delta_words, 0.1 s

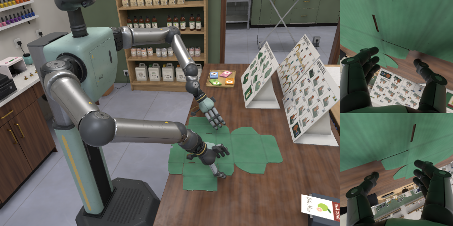R 158 774 810, 61 77 20, 11 -33 94, 80, tips 0 -50 145, 23 48 147, 0 48 147, -23 48 147. L 194 782 1135, 54 77 -34, 11 33 94, 80, tips 0 50 145, 23 -48 147, 0 -48 147, -23 -48 147. Base. Camera 819, -4 53 85, 100 8 0

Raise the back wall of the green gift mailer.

R left 1 down 9 away 1 open 1t500500500i500500500m500500500r500500500 L left 1 down 9 near 2t500500500i500500500m500500500r500500500 B500500500
